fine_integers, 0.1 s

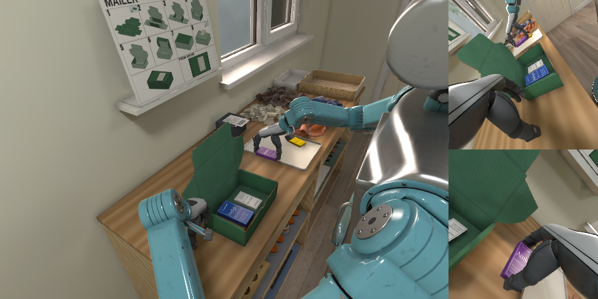R 465 -211 116, 1 0 -100, 100 -2 1, 79, tips 15 1 125, 21 95 127, 4 95 125. L 449 211 130, -1 0 -100, -37 93 0, 65, tips 15 -6 124, 21 -87 126, 4 -87 126. Base. Camera 130 499 686, 49 -65 -58, -82 -57 -6
46538,-21122,11636,22439,21904,28,7853,1515,145,12532,2142,9510,12721,418,9485,12519,44928,21112,12961,5922,-30800,-40,6546,1480,-638,12411,2124,-8701,12560,406,-8667,12568,0,0,0

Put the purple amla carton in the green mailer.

45783,-14649,11869,22195,22308,58,6402,1606,2846,12487,2077,7956,12887,465,8351,12482,44956,21097,12961,5922,-30799,-18,6557,1488,-649,12413,2118,-8687,12556,406,-8617,12542,-5,3,1
